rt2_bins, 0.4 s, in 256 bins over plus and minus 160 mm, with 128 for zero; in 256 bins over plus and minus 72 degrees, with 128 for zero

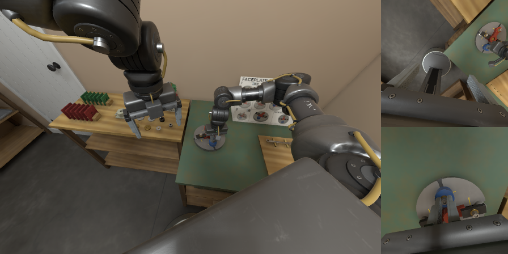R 461 -326 64, 0 0 -100, 27 96 0, 13. L 384 -45 389, 0 0 -100, 0 -100 0, 110. Base. Camera 122 -31 672, 60 -26 -76, -40 -92 0

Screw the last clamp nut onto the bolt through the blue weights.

0 128 128 128 128 128 128 191 128 128 128 128 128 128 0 128 128 128
